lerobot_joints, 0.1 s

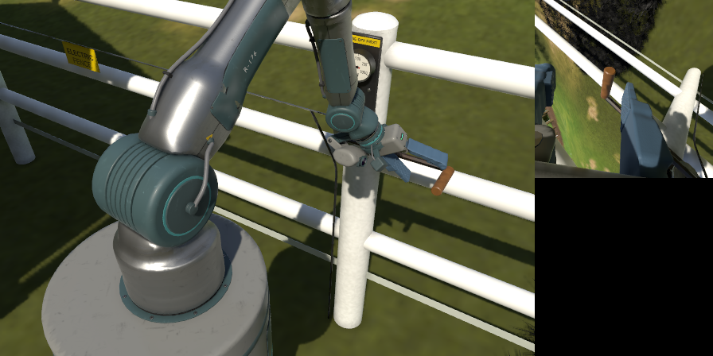R joints -40 49 112 -112 29 95, 566 308 1042, 64 -5 -77, -60 59 -54, 90. Torso joints 413. Camera 99 -524 1736, 13 78 -61, 98 -19 -4
{"j1.pos": -40.4, "j2.pos": 49.0, "j3.pos": 112.0, "j4.pos": -112.1, "j5.pos": 29.2, "j6.pos": 94.8, "grip.pos": 100, "t1.pos": 412.9}

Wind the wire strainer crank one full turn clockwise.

{"j1.pos": -39.7, "j2.pos": 50.8, "j3.pos": 110.4, "j4.pos": -113.5, "j5.pos": 29.4, "j6.pos": 95.7, "grip.pos": 90, "t1.pos": 412.9}
